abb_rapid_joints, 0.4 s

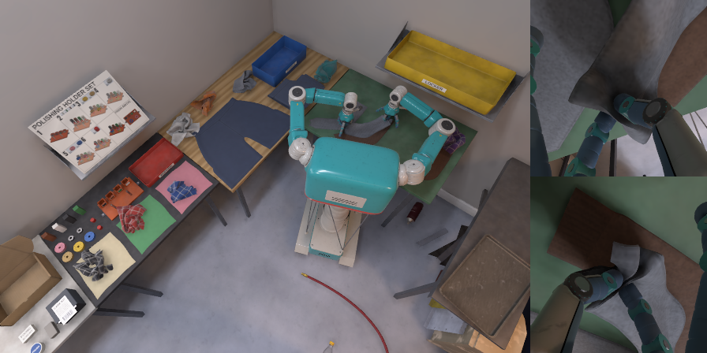R joints 82 45 -61 91 87 -99 -80, 505 -164 878, 0 -1 -100, -80 61 -1, 1, tips 0 -5 123, 76 0 122, 0 9 123, -80 0 120. L joints 94 41 -75 108 -84 88 -9, 404 79 877, 0 1 -100, -10 -100 -1, 0, tips 0 4 124, 75 0 122, 0 -10 124, -85 0 118. Torso joints 331. Base. Camera -734 123 2350, 41 19 -89, 28 -96 -8
T_ROB_R: MoveAbsJ [82.2,44.7,-60.8,91.3,87.1,-98.7,-80.5], vmax, fine, tool0;
T_ROB_R: g_MoveTo 0.9;
T_ROB_R: Set_thumb [0.0,-4.9,123.3];
T_ROB_R: Set_index [75.6,0.0,121.6];
T_ROB_R: Set_middle [0.0,9.3,123.4];
T_ROB_R: Set_ring [-79.6,0.0,120.4];
T_ROB_L: MoveAbsJ [94.4,40.9,-74.8,108.1,-83.8,87.9,-9.2], vmax, fine, tool0;
T_ROB_L: g_MoveTo 0.5;
T_ROB_L: Set_thumb [0.0,4.2,123.5];
T_ROB_L: Set_index [74.9,0.0,121.5];
T_ROB_L: Set_middle [0.0,-9.7,123.7];
T_ROB_L: Set_ring [-84.9,0.0,117.6];
Set_torso [330.6];
Set_base [0.0,0.0,0.0];

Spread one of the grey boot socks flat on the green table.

T_ROB_R: MoveAbsJ [82.8,43.4,-61.1,89.3,86.5,-98.6,-80.6], vmax, fine, tool0;
T_ROB_R: g_MoveTo 0.0;
T_ROB_R: Set_thumb [0.0,20.4,102.9];
T_ROB_R: Set_index [75.6,0.0,121.5];
T_ROB_R: Set_middle [0.0,-26.0,93.1];
T_ROB_R: Set_ring [-79.3,0.0,120.6];
T_ROB_L: MoveAbsJ [94.2,41.6,-74.9,106.7,-83.9,88.4,-12.1], vmax, fine, tool0;
T_ROB_L: g_MoveTo 0.2;
T_ROB_L: Set_thumb [0.0,-22.1,102.9];
T_ROB_L: Set_index [75.0,0.0,121.4];
T_ROB_L: Set_middle [0.0,26.2,92.9];
T_ROB_L: Set_ring [-84.8,0.0,117.8];
